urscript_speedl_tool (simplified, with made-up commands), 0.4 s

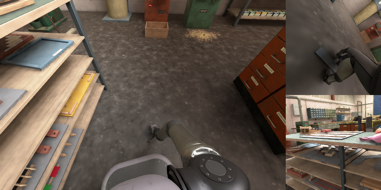R 84 956 329, -1 100 2, -27 -2 96, 25, tips 13 13 90, 13 65 92, 5 36 62, -8 34 56. Base. Head -14 53. Camera 957, 0 80 61, 100 0 0

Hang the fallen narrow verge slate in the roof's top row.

speedl(in_tool([0.000, 0.000, 0.003, 0.00, 0.00, 0.00]), a=5)
rq_move(176)
set_thumb([0.000, 0.000, 0.000])
set_index([0.000, 0.000, 0.000])
set_middle([0.000, 0.000, 0.000])
set_ring([0.000, 0.000, 0.000])
set_base([0.000, 0.000, 0.000])
set_head([0.00, 0.00])
